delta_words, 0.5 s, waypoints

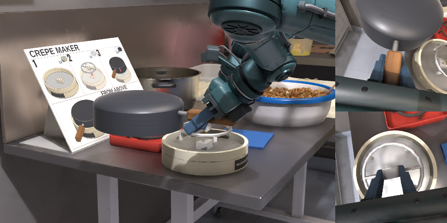R 93 305 1167, -42 88 22, 47 0 88, 31. L 52 257 952, -66 67 35, 47 0 88, 24. Base. Camera 1171, 0 23 97, 100 0 0

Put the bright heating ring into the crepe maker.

R down 5 tipaway 0 close 31 L up 1 tipleft 1 close 24 B500500500
